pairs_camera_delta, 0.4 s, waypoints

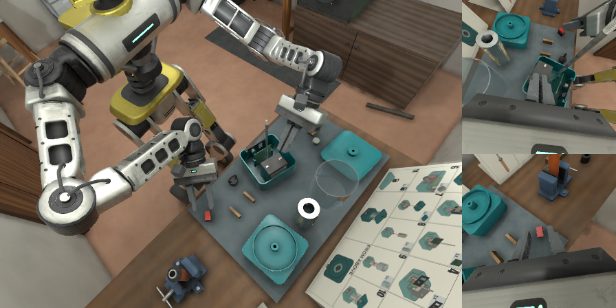R -76 137 664, 16 95 28, -99 15 7, 33. L 138 -19 636, -33 84 43, -72 -52 47, 4. Base. Camera 707, -14 -47 -87

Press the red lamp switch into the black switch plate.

R: position x=+0 y=+0 z=+0 | L: position x=-15 y=+21 z=+12 rotation rx=+3.6 ry=-1.5 rz=+1.7 grip=+3 | base forward=+0 left=+0 turn_left=+0.0
